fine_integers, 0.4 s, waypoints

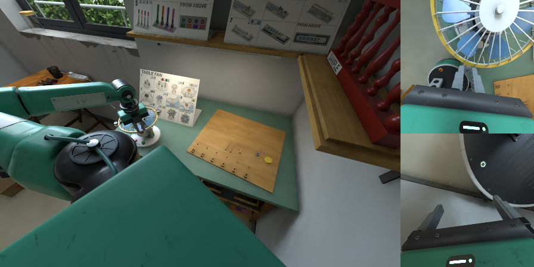R -82 -305 435, 0 1 -100, 64 77 1, 110. L 227 601 964, 0 0 -100, 99 -12 0, 15. Base. Head 46 49. Camera 104 58 1470, 46 47 -75, 72 -70 0
-8159,-30484,43513,-10607,-29549,-182,11000,22667,60096,96366,-23549,-20790,-4,1536,0,0,0,8005,8484

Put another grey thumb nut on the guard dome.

-8157,-30490,43512,-10608,-29551,-185,11000,22749,60070,96376,-23545,-20789,-12,3036,13,-11,1,7986,8486
